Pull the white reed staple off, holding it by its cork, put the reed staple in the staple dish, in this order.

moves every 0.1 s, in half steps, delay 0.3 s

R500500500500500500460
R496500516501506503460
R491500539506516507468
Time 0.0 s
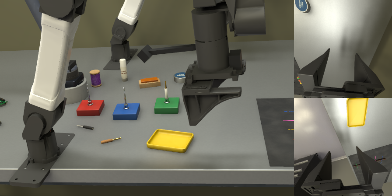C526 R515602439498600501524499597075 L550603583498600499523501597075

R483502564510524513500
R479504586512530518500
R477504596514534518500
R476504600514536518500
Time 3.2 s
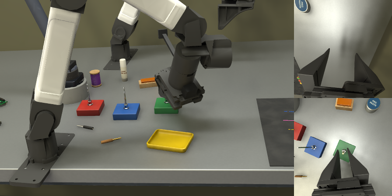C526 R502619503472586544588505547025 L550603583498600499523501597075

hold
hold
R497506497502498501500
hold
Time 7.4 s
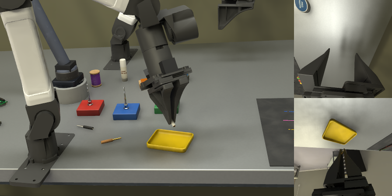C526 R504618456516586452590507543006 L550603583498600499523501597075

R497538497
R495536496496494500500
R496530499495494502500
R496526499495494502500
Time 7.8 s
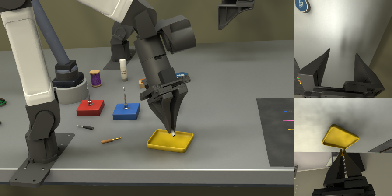C526 R503623456519585451589506545006 L550603583498600499523501597075

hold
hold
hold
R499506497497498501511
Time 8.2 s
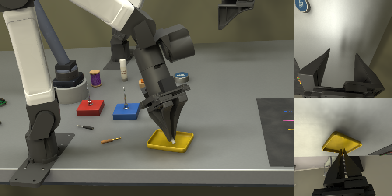C526 R503628456521584450588506547006 L550603583498600499523501597075

hold
hold
R496506499
R496504499
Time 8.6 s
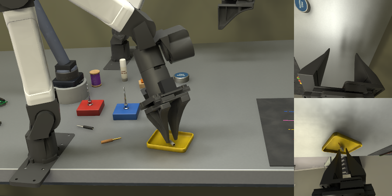C526 R503628456521584450588506547017 L550603583498600499523501597075

R497496497
R497482497
R499462497
R504440500498498499500
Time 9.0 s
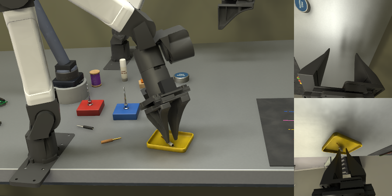C526 R503628456521584450588506547017 L550603583498600499523501597075

R508422501504498500500
R506414500512498502500
R503422503519498507500
R501434503522500509500
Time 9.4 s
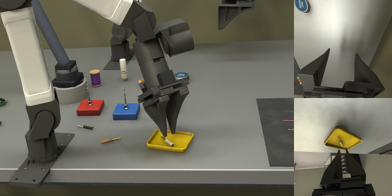C526 R502622456519585450588509547017 L550603583498600499523501597075

R499448502522500509500
R499460502519500507500
R500474500
hold
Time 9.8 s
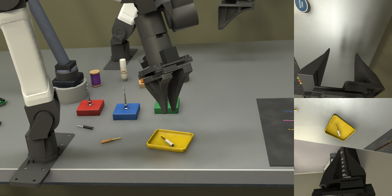C526 R503609456515590460587507548017 L550603583498600499523501597075

R502496501
hold
hold
hold
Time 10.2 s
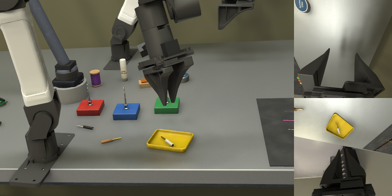C526 R503606457513593465587506548017 L550603583498600499523501597075

hold
hold
hold
hold
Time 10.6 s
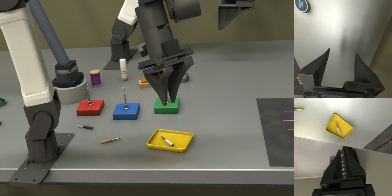C526 R503605457513593465587506548017 L550603583498600499523501597075

hold
hold
hold
hold
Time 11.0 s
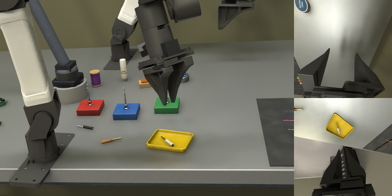C526 R503605457513593465587506548017 L550603583498600499523501597075

done
